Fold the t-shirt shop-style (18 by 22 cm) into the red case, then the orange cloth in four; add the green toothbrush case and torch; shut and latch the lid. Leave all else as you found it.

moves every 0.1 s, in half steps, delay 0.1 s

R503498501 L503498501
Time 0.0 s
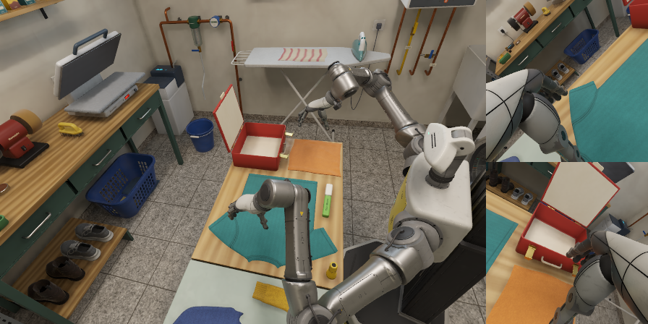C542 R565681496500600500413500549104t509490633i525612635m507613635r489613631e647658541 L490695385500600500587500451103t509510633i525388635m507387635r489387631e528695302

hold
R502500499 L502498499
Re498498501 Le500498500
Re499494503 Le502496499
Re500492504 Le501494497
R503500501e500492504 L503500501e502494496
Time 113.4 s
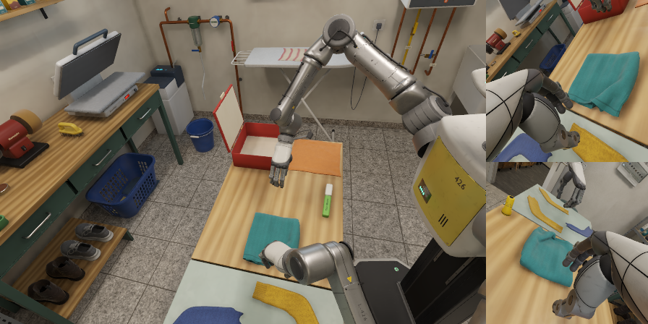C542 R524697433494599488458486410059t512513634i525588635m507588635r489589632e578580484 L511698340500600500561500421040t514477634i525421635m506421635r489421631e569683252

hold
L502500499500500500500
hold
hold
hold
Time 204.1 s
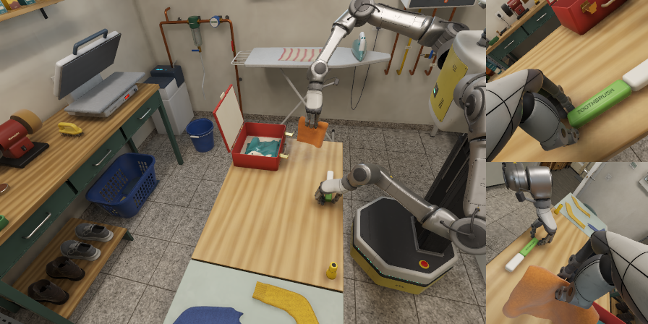C542 R565677494494600498474496403007t515531635i525553635m506554637r489553632e625587574 L572731429500600504595501468025t515473634i525431636m507433636r489431631e652683351

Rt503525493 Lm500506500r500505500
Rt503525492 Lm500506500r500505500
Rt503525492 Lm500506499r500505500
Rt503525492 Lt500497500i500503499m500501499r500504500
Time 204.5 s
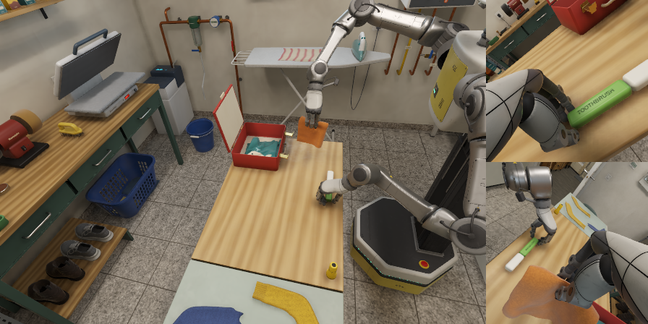C542 R565677494494600498474496403007t515531635i525553635m506554637r489553632e625587574 L572731429500600504595501468022t514475634i525431636m507440636r489438631e652683351

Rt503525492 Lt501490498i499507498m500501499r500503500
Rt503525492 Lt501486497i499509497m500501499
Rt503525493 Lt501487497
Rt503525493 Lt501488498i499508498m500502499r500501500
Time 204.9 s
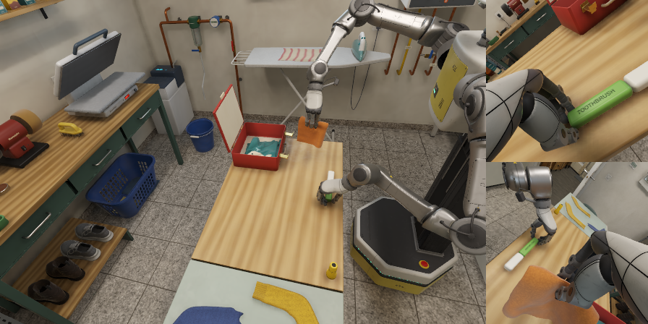C542 R565677494494600498474496403007t515531635i525553635m506554637r489553632e625587574 L572731429500600504595501468016t515471633i525433635m507443634r489442631e652683351

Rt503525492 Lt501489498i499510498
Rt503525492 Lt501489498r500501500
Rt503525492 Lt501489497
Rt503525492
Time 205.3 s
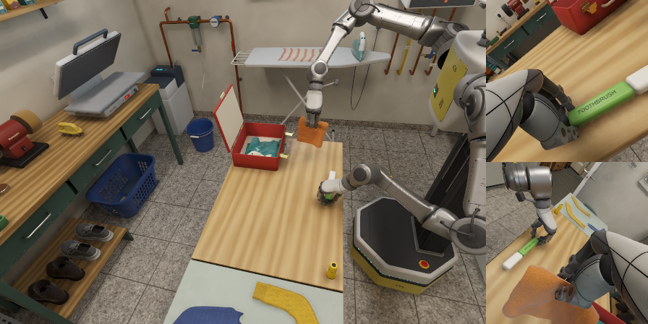C542 R565677494494600498474496403007t515531635i525553635m506554637r489553632e625587574 L572731429500600504595501468015t515470634i526432636m507445634r489443631e652683351

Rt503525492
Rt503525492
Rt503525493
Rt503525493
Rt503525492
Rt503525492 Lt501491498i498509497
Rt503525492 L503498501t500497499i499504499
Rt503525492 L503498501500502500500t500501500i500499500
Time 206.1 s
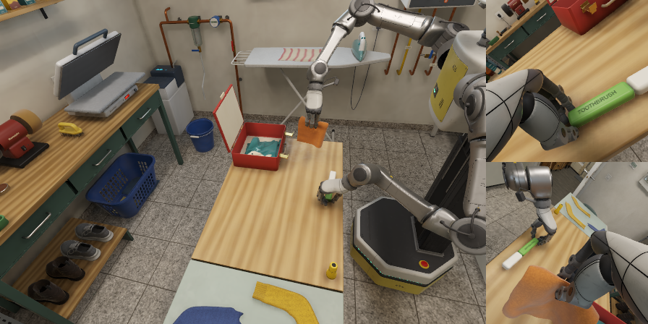C542 R565677494494600498474496403007t515531635i525553635m506554637r489553632e625587574 L572731429500600504595501468016t515470634i526431636m507445634r489443631e652683351

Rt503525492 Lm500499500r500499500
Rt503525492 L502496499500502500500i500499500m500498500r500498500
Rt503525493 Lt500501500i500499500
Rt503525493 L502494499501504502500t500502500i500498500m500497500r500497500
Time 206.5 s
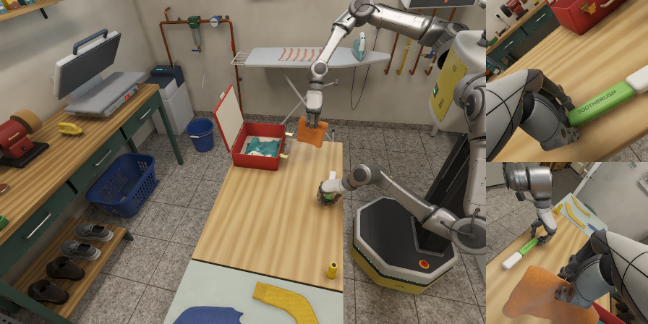C542 R565677494494600498474496403007t515531635i525553635m506554637r489553632e625587574 L572731429501600504595501467019t515472634i526430637m507444633r489442631e652683351

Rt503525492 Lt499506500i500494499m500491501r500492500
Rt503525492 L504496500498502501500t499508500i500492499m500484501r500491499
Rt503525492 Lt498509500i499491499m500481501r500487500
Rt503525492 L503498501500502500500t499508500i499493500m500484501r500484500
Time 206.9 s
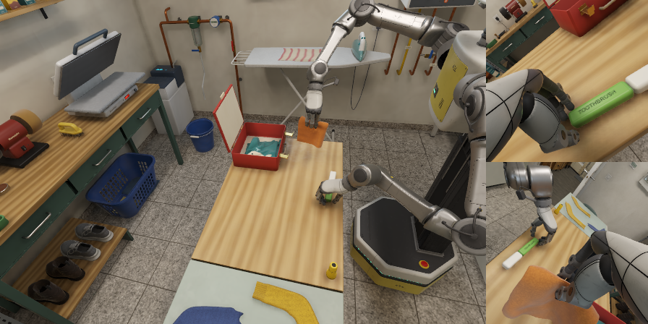C542 R565677494494600498474496403007t515531635i525553635m506554637r489553632e625587574 L572730429500600504594501466032t514477634i526424636m507434634r489435631e652682350

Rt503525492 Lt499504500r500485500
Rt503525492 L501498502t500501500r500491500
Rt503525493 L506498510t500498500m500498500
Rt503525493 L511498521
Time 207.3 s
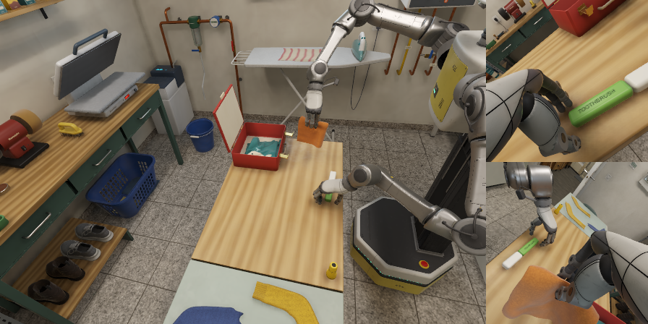C542 R565677494494600498474496403007t515531635i525553635m506554637r489553632e625587574 L572730429500600504594501465050t513484634i525417636m507418635r489418631e652682350

Rt503525492 L514498534t500498500
Rt503525492 L516498544
Rt503525492 L521500548t500499500
Rt503525492 L521498548
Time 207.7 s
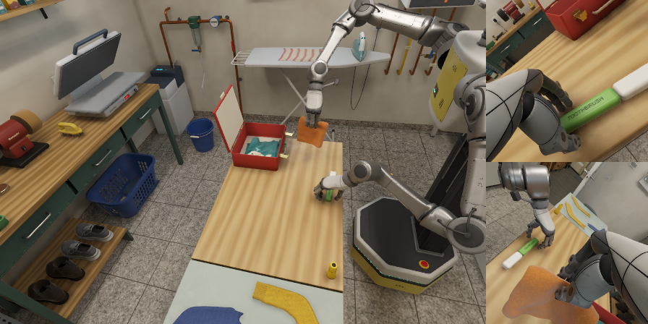C542 R565677494494600498474496403007t515531635i525553635m506554637r489553632e625587574 L574730435500600504594501465048t513482634i525417636m507417635r489417631e652686354

Rt503525492 L521498548e485524533
Rt503525492 L519498549e485522533
Rt503525493 L517500541
Rt503525493 L514500529
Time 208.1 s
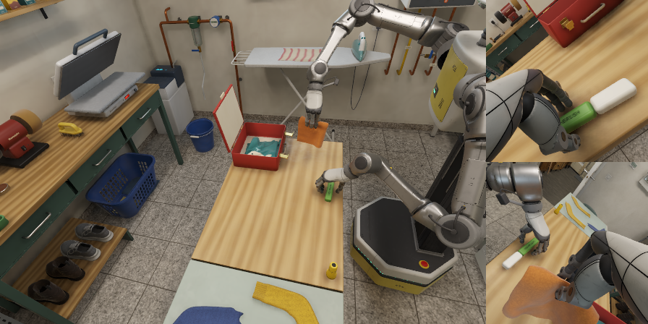C542 R565677494494600498474496403007t515531635i525553635m506554637r489553632e625587574 L578730445500600504594501465048t513481634i525417636m507417635r489417631e650691361

Rt503525492 L508498516
Rt503525492
Rt503525492
Rt503525492
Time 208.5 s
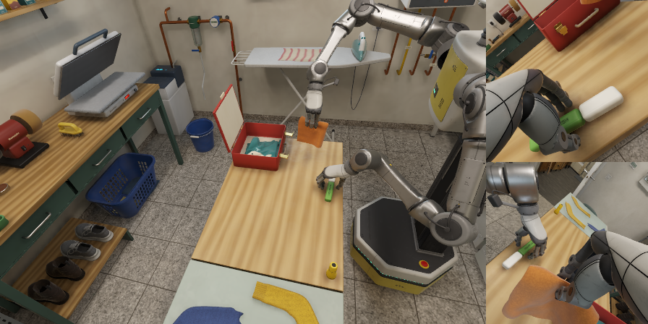C542 R565677494494600498474496403007t515531635i525553635m506554637r489553632e625587574 L579731449500600504594501465048t513481634i525417636m507417635r489417631e649693364

Rt503525492
Rt503525492 Lt500499500i500502500m500501500r500501500
Rt503525493 Lt501495500i500506500m500505500r500505500
Rt503525493 L503500501t501492500m500508500
Rt503525492 Lt501496500i500506500m500505500r500505500
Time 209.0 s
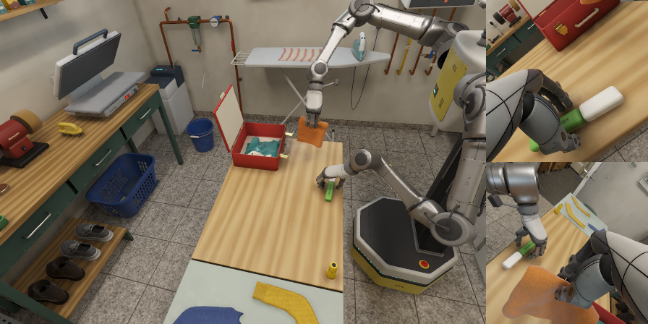C542 R565677494494600498474496403007t515531635i525553635m506554637r489553632e625587574 L579731449500600504594501465044t514480634i525420636m507419635r489419631e649693364

Rt503525492 Lt501497500i500505500m500505500r500505500
Rt503525492 Lt500497500i500504500m500504500r500505500
Rt503525492
Rt503525492 Lt500499500i500502500m499500500
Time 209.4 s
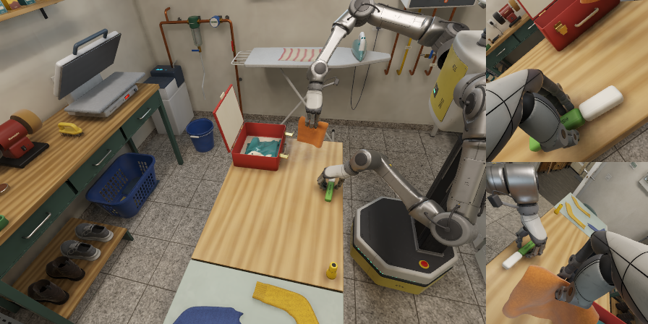C542 R565677494494600498474496403007t515531635i525553635m506554637r489553632e625587574 L580731449500600504594501465031t514474634i525427636m507426635r489426631e649693364

Rt503525492 Lt500495499i500504499m500501500
Rt503525493 Lt500498500i500500499m500500501
Rt503525493 Li500499500m500501500
Rt503525492
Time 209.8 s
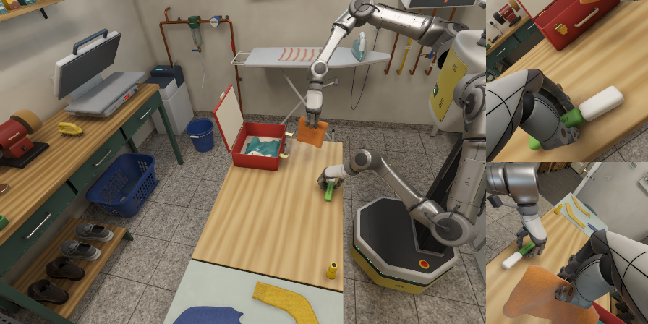C542 R565677494494600498474496403007t515531635i525553635m506554637r489553632e625587574 L580731449500600504594501465027t515471634i525428635m506428636r489427631e649693364

Rt503525492
Rt503525492
Rt503525492 L501500502
Rt503525492
Rt503525492
Rt503525493
Rt503525493
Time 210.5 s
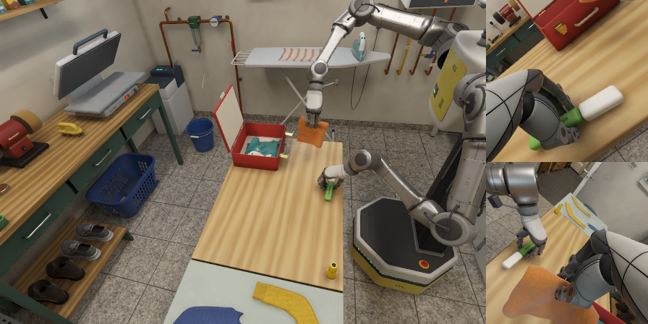C542 R565677494494600498474496403007t515531635i525553635m506554637r489553632e625587574 L579731449500600504594501465027t515471634i525428635m506428635r489427631e649693364

Rt503525492
Rt503525492
Rt503525492 L504498502
Rt503525492
Rt503525492
Rt503525492
Rt503525493 Lm500499500
Rt503525493
Rt503525492 Lt500499500i500501500m500501500r500501500
Rt503525492 Lt500494499i500503499m500502499
Rt503525492 Lt501490498i500506499m500503499
Rt503525492 Lt501489497i499506498m500503499r500506500
Rt503525492 Lt501490497m500503499
Rt503525492 Lt500490497i499506498m500504499r500502499
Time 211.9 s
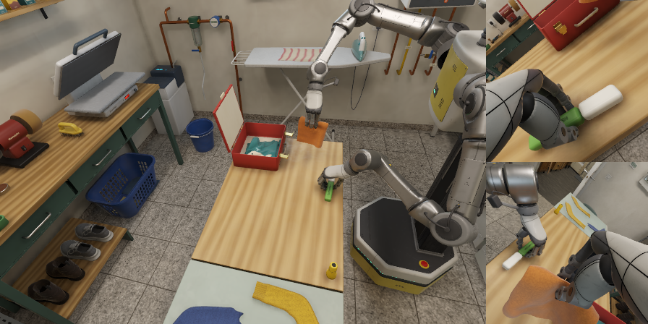C542 R565677494494600498474496403007t515531635i525553635m506554637r489553632e625587574 L580731450500600504594501465024t515469634i525429635m506429635r489429632e650694364

Rt503525493 L503494501t500489498i500506499r500502499
Rt503525493 L501486502t500489498
Rt503525492 L500480500t500489498r500501500
Rt503525492 L500478500t500491498i499505499m500502500
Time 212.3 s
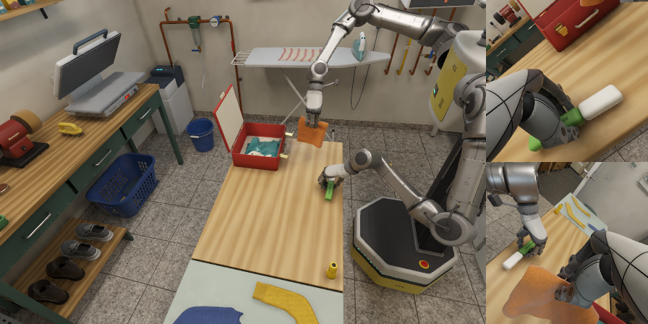C542 R565677494494600498474496403007t515531635i525553635m506554637r489553632e625587574 L579729450500600504594501465023t515469634i525430635m506429635r488429631e649693364

Rt503525492 L500478500t500493498i500503499m500501500
Rt503525492 L500478500t500495499
Rt503525492 L502482499t500497499i500502499
Rt503525492 Lt500497500i500501500m500501500
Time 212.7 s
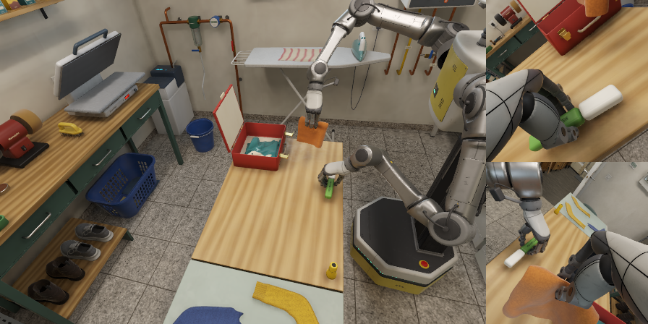C542 R565677494494600498474496403007t515531635i525553635m506554637r489553632e625587574 L579725449500600504594501465024t515470634i525429635m506429635r488429632e647692364

Rt503525493 L503494501t500497499
Rt503525493 Lt500494499i500502500
Rt503525492 L501498502t500496499
Rt503525492 Lt500497499i500502499
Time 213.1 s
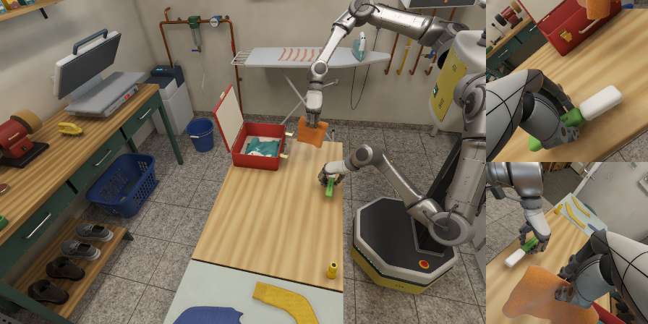C542 R565677494494600498474496403007t515531635i525553635m506554637r489553632e625587574 L579725449500600504594501465025t515470634i525429636m506429636r488429632e647692363

Rt503525492 Lt500498499i500501499
Rt503525492 Lt500498500
Rt503525492 Lt500495499i499502500
Rt503525492 Lt500491498i499504499m500502499
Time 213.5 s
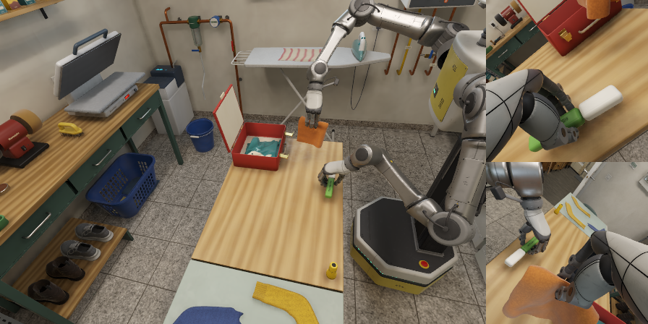C542 R565677494494600498474496403007t515531635i525553635m506554637r489553632e625587574 L579725449500600504594501465025t515471634i525429635m506429636r488429632e647692363

Rt503525493 Lt501489497i499505499 B504501501
Rt503525493 Lt500491498 B515503502
Rt503525492 Lt500491498r500502499 B527505504
Rt503525492 Lt500492498m500503499 B537507506
